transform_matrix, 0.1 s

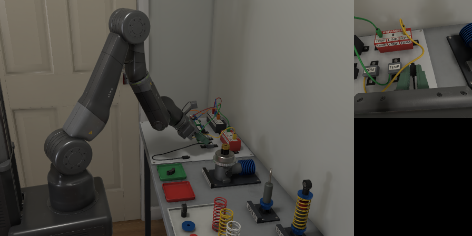R 588 136 884, 76 -13 -64, -16 -99 0, 13. Base. Camera 67 -1015 1503, 30 87 -39, 95 -32 2
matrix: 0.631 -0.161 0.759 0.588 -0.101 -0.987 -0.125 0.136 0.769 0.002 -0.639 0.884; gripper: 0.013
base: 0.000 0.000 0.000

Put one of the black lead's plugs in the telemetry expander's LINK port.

matrix: 0.676 -0.246 0.695 0.591 -0.171 -0.969 -0.176 0.139 0.717 0.000 -0.697 0.897; gripper: 0.000
